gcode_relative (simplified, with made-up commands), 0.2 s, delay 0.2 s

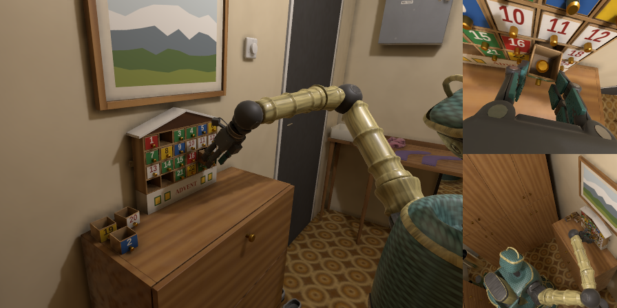R 721 -226 140, 58 -28 -76, -43 -90 0, 49. Camera 367 634 468, 30 -90 -32, -94 -33 3

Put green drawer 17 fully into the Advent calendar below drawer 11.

G91 G1 X2.4 Y-2.2 Z1.8 A0.4 B2.0 C1.5 S37.2
